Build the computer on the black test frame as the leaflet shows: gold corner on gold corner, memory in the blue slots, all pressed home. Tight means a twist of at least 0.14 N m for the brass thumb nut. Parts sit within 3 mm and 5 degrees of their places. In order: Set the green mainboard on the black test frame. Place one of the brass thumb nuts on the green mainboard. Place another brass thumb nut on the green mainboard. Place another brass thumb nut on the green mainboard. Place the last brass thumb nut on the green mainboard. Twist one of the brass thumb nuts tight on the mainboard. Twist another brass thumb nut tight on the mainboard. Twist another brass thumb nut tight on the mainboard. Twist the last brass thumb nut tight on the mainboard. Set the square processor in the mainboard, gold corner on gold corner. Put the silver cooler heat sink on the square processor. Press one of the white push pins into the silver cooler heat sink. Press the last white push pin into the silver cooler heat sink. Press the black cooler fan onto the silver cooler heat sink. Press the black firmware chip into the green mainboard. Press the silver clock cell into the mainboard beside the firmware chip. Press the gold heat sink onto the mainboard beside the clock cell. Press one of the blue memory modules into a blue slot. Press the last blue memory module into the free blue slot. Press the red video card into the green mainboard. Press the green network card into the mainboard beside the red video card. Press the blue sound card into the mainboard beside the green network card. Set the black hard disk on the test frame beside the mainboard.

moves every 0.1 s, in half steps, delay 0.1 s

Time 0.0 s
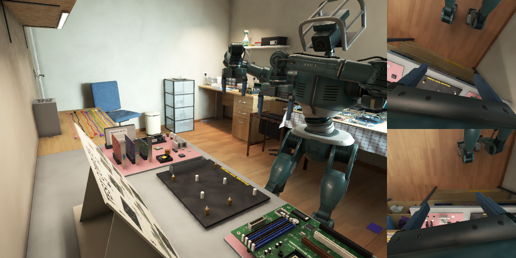C518 R553542536499600500569500428110e562503610 L582554466500600500570500428110e643510424

hold
B503499500
B512498502
B524495504
B537493505
B547491506
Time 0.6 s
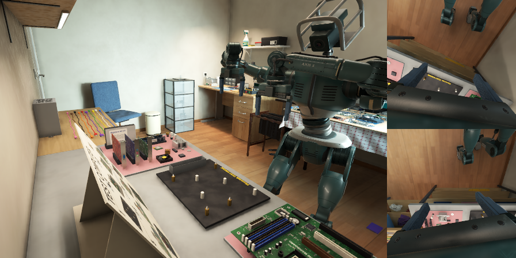C518 R547542532499600500570501429110e557503607 L577554462499600500570501429110e640510421

B555489508
B560488509
B564488509
B564488509
B563488509
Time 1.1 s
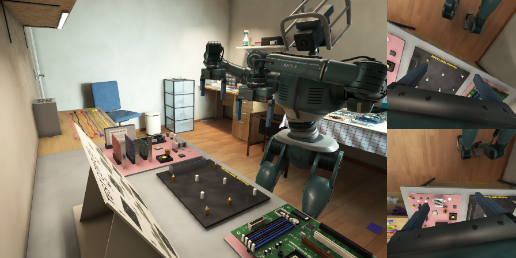C518 R524542513499600500572500431110e530503587 L555554444500600500572501431110e618510404

B558488508
B552490507
B543492506
B533494505
B521495503
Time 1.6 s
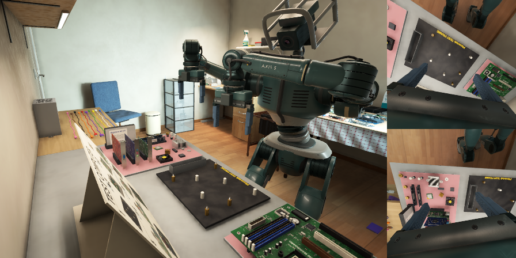C518 R497542491499600500574500433110e503503566 L530554423500600501574501433110e596510386

B509498501
hold
hold
hold
hold
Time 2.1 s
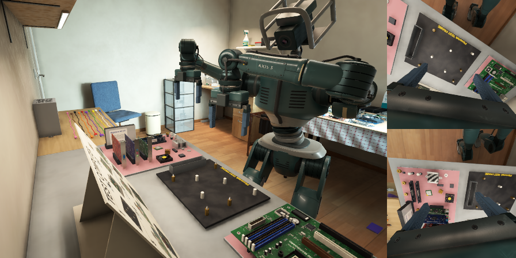C518 R495542489499600500574501433110e498502563 L528554421500600500574501433110e592510383

hold
hold
hold
L497500499
L492502497500502504500
L484502493498504510500
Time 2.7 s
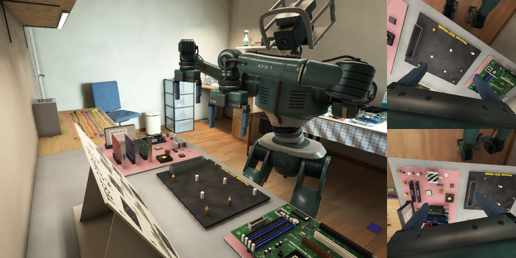C518 R494542489499600500574500433110e498503563 L527554420500600500574501433110e592510383

L476504488497506514500
L465504484497508519500e507496495
L457502479495510524500e510492494
L448498474490514528500e510494494
L439494469488518533500e510494494
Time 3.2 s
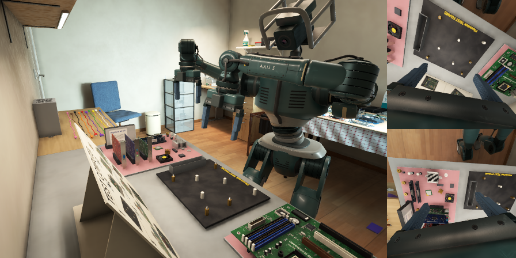C518 R494542489499600500574500433110e498503563 L519555416483598497568510428110e593510382

L433490465485522537500e512490493
L430482462480526541500e517494489
L429474460475530545500e517492489
L427466459471536545500e519494488
L428458463464540545500e519494488
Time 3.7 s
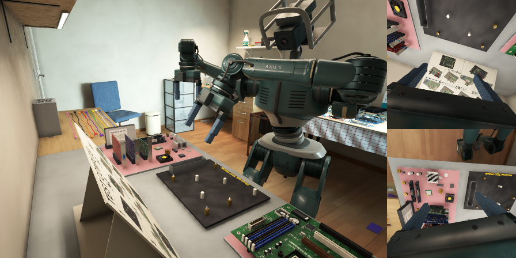C518 R494542489499600500574500433110e498503563 L501550405447584488544515412110e597508380

L433448465459542547500e521494487
L441442472453548548500e523492486
L449436482446552546500e524494486
L460434493441554546500e525490487
L472436505436556544500e525492487
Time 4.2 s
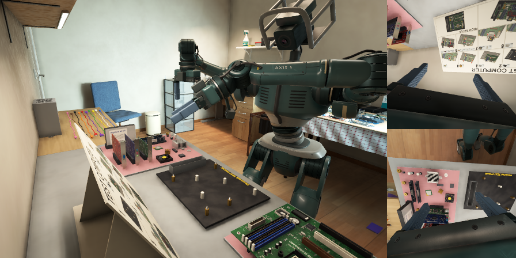C518 R494542489499600500574500433110e498502563 L485535398413549489502481402110e602506377

L487442516429560542500e525492487
L501448523424562540500
L515458531416562539500
L528472532410562539500
L543490530402564536500
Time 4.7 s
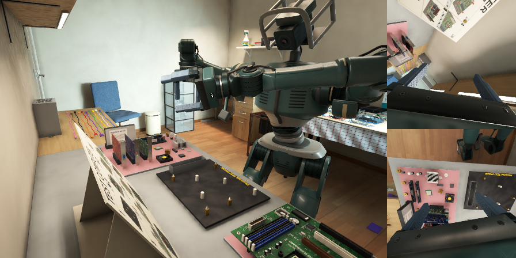C518 R494542489499600500574500433110e498503563 L484521403403517519475418449110e609503374

L554506521397566534500
L565524510394566531500
L573542494393564529500
L579556476395564524500
L579566456398562516500e530490494
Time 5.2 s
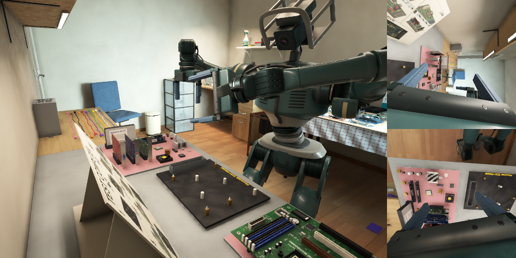C518 R494542489499600500574500433110e498503563 L501527405420530552500414551110e617499372

L583570440404560507500
L587568423411558500500
L591564411420556494500
L592558404426554489500
L592548399434550482500e523492499
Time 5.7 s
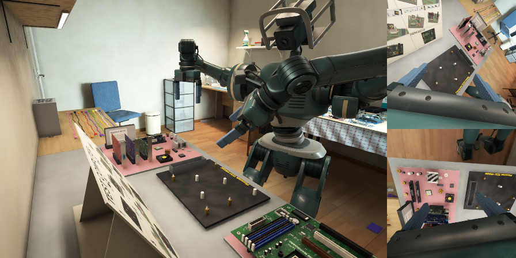C518 R494542489499600500574500433110e498503563 L524545387449573545542476587110e626496371

L591538400441544479500e519494499
L588528403449540476500e519494499
L584518409457534474500
L577508419463528474500
L569504431470524475500
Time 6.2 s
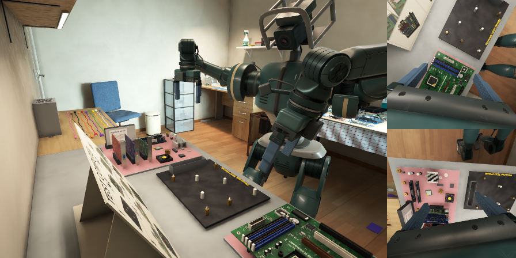C518 R494542489499600500574500433110e498502563 L549553362479596517571502570110e632494370

L560498441476520478500
L549496452482516482500e511500500
L539496464488510486500e508502499
L527498476491506489500e504500500
L514498488
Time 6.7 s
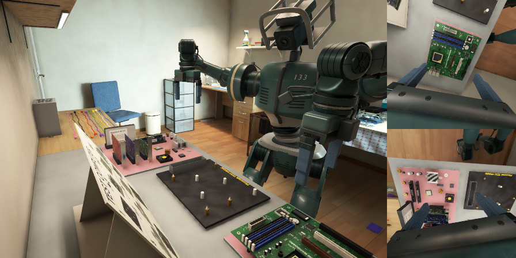C518 R494542489499600500574500433110e498503563 L563553349498600502581500559110e635493371

L503500497497502499500
L500500500
hold
hold
L501522502500500500460
L503548503500502500460
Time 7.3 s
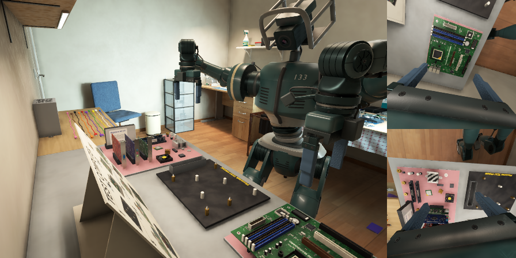C518 R494542489499600500574500433110e498503563 L564553348500600500582500557110e635492371

L507580506502504499460
L508600508502506499460
L508610508500508500460e504556479
L508604508500508500460
L508584508500504500462
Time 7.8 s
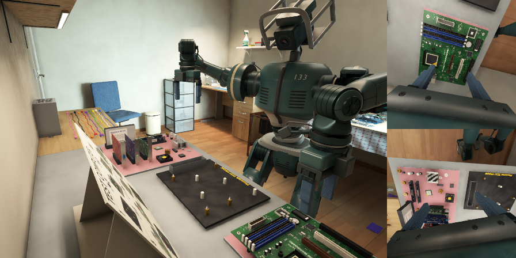C518 R494542489499600500574500433110e498503563 L565574349500600500584500554072e636502367

L504558505500502500500
L503528503
hold
L500500500
hold
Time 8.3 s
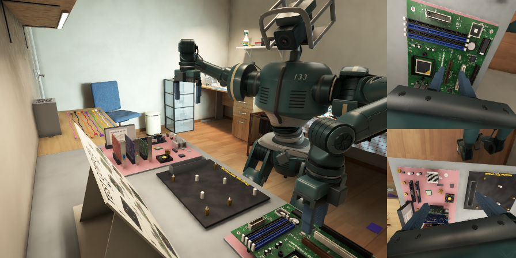C518 R494542489499600500574500433110e498502563 L567587350501600500585499552034e636508365

L500502500
L499514498
L497528497
L496542495500502500500
L497550497
L499542498
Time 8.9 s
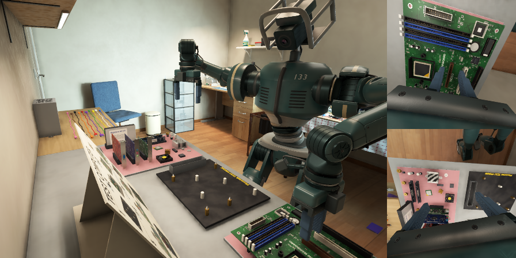C518 R494542489499600500574500433110e498502563 L566593350501600500586499552034e634511365

L500528500
L500512500
L500504500
hold
L500500500501500502466
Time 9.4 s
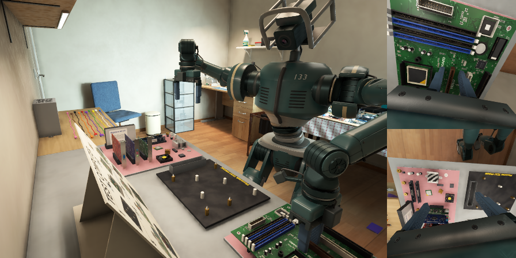C518 R494542489499600500574500433110e498502563 L566599349501600500586499551034e632514364

hold
L500500500500500500500
hold
hold
hold
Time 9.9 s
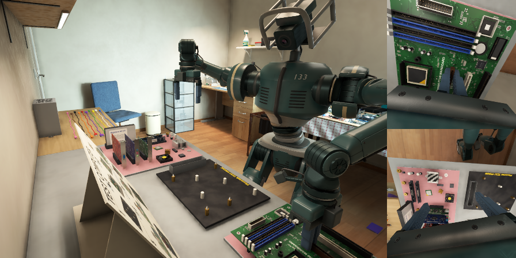C518 R494542489499600500574500433110e498502563 L566599349500600500586500551009e633514364

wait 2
L500480500
L496464506
L475462534e486470508
L458474565e465476510
L446486583498500501500e451486512
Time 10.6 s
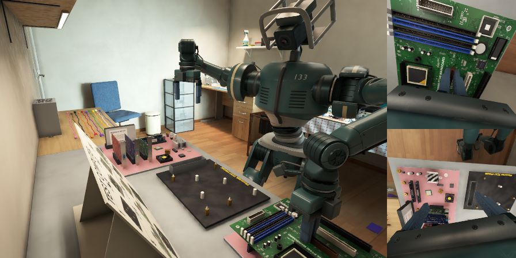C518 R494542488499600500574500433110e498503563 L564595352500600501586499552009e632511365

L443492588e445490514
L444496590e440492518
L443498588e437494521
L443498588e433496526
L443496588e434496529
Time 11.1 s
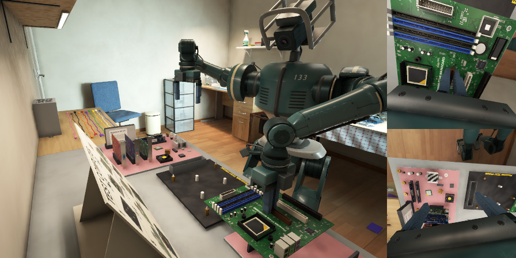C518 R494542489499600500574500433110e498503563 L549593375501600500586499552009e617508369

L443498588e432498535
L443498588e432500539
L443496588e433500543
L443496588
L444496586
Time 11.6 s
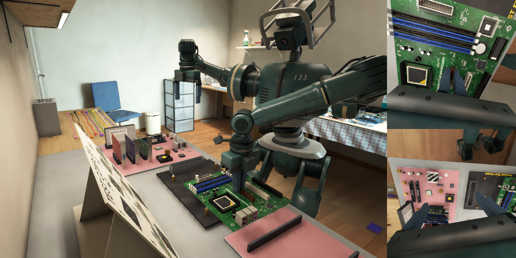C518 R494542489499600500574500433110e498502563 L535594396501600500586499552009e598508378

L447498582
L459498562
L472496542
L487496521
hold
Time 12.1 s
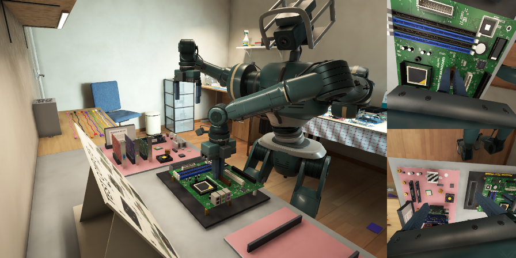C518 R494542489499600500574500433110e498502563 L521594417501600500586499552009e585511390

hold
hold
L503504501
L503510503
L502512504
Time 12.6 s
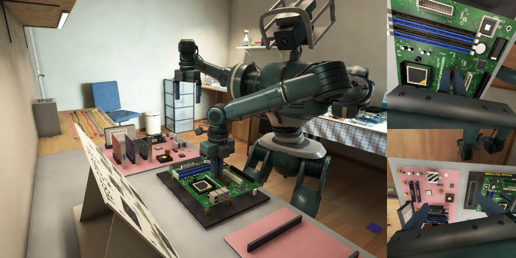C518 R494542489499600500574500433110e498503563 L520595418500600500586499552009e584511390

L501510502
L500510500
L500510500
L500510500
L500508500
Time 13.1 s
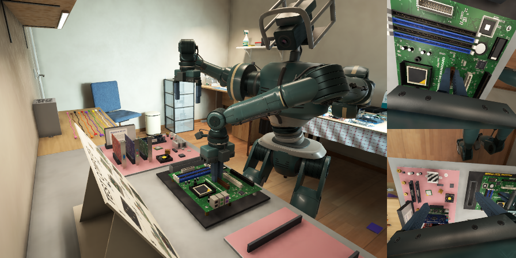C518 R494542489499600500574500433110e498503563 L520598418500600500586500552009e583513390

hold
L500502500
hold
hold
L500502500499500498517
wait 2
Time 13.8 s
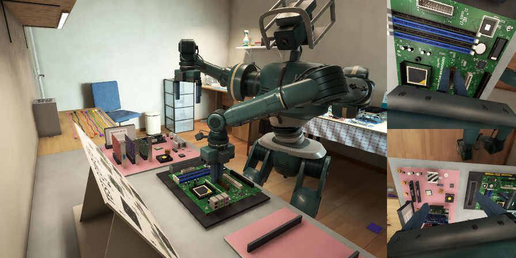C518 R494542489499600500574500433110e498503563 L520599418500600500586500552016e583514390

hold
hold
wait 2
R488512512500514500460 L499480498
R471526525500530500460 L499456498
R453544543500548500460 L500426500
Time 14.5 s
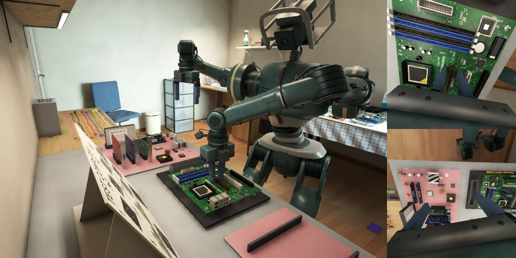C518 R492544490499600500569500428104e498504563 L520596418500600500586500552026e583513390

R443552552501560502460 L506412498500498500500e520446496
R451548544500554500460e495628504 L517436489e512464497
R465536532500540500460e507574506 L530472479500496500500e530474479
R472528527503532501460e514534512 L539494473500494500500
R472524527503530501468e514522512 L538496471500494500500
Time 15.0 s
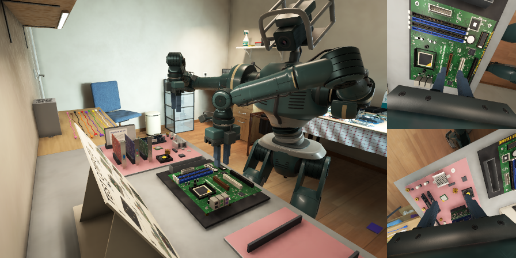C518 R480555501500600499532500405059e497533567 L525581415500600500584500554026e589503388

R468530533500536500500e520528518 L542498470500494500500
R460544549500552500500e532540526 L562494455500490500500
R457556563501566502500e540540529 L582494442500488500500
R459564573503572501500e549538536 L591494437500488500500
R465562577500572500500e555526538 L589494437500488500500
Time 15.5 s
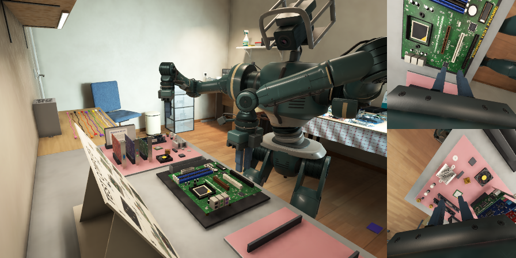C518 R470567513500600500486500401031e504541572 L541580404499600500580500561026e604499378

R473562581500572500500e554528532 L589494437501486497500
R482562583501572502500e556536526 L590496435501486497500
R489562584501572502500 L590494435499488498500
R495564588500572500500 L589494437499488498500
R496562590500570500500 L587494438500488500500
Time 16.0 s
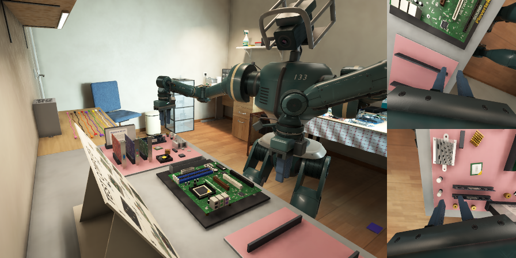C518 R465584536500600500427500431031e519551581 L566579387500600500572500570026e631497369

R497556581500564500500 L578496444500488500500e601530488
R500544563500550500500 L560496456499490498500e578528494
R500530541500534500500 L540498471499494498500
R498516520502516499500 L518498486
hold
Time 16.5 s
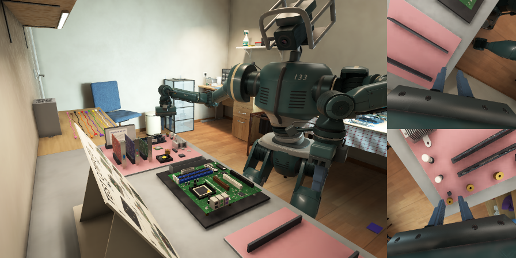C518 R464596553501600499404500472031e531559583 L582578376500600500566500575026e654502368

hold
hold
R504508505
R508520510501500502500
R508528510
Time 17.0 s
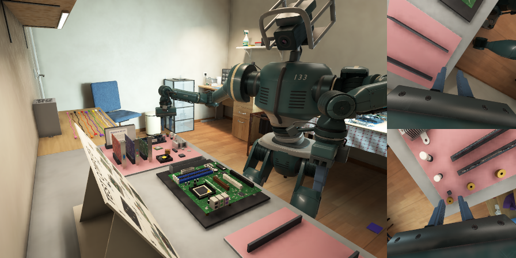C518 R464597554500600500404500472031e531559583 L582578376500600500566500575026e654502368

R507530506
R502524504
R501518502
hold
hold
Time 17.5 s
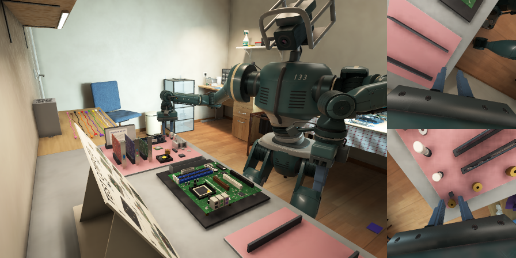C518 R465603555500600500404500472031e534561583 L582578376500600500566500575026e654502368

R500500500
R500500500500500500481
hold
hold
hold
hold
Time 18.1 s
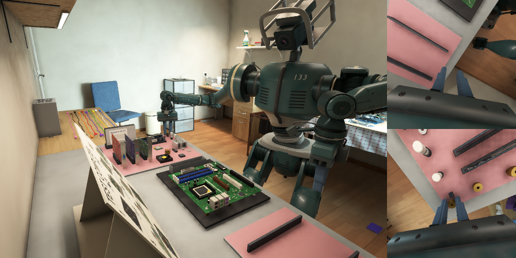C518 R465603555500600500404500472019e534561583 L582578376500600500566500575026e654502368

R500500500500500500493
R500500500500500500504
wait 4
R500496500 L500496500
R500482500e500484500 L500484500e500482500
R500464500e500466500 L500466500e500466500
R499452498e500456500 L500452500e500456500
R500448500e498456501 L502448499e503454501
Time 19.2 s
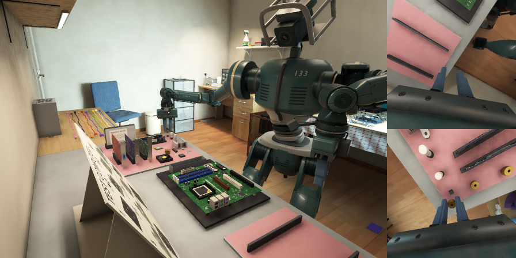C518 R465598555500600500404500472018e534557583 L582572376500600500566500575026e654499368

R500454500e500458500 L500454500e501456502
R500460500e500460500 L500460500e500460500
R500470500e502462499 L500468500e497462499
R500482500e502472499 L500482500e497472499
R500496500
